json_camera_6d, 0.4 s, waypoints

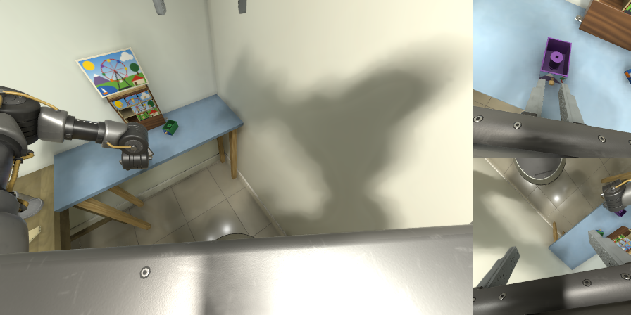R -52 -229 231, 0 55 84, -100 5 -3, 110. L -441 -3 709, -50 -3 87, 71 -58 39, 23. Base. Camera 637, 0 -55 -84
{"right": {"position": [-0.052, -0.229, 0.231], "rotation": [0.057, 0.834, -0.549, -0.998, 0.047, -0.031], "gripper": 0.110}, "left": {"position": [-0.441, -0.003, 0.709], "rotation": [-0.494, -0.812, -0.311, 0.713, -0.583, 0.389], "gripper": 0.023}, "base": [0.000, 0.000, 0.000]}

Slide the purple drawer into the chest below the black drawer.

{"right": {"position": [-0.053, -0.229, 0.231], "rotation": [0.057, 0.834, -0.549, -0.998, 0.047, -0.031], "gripper": 0.110}, "left": {"position": [-0.449, 0.001, 0.731], "rotation": [-0.494, -0.811, -0.312, 0.713, -0.584, 0.389], "gripper": 0.007}, "base": [0.000, 0.000, 0.000]}
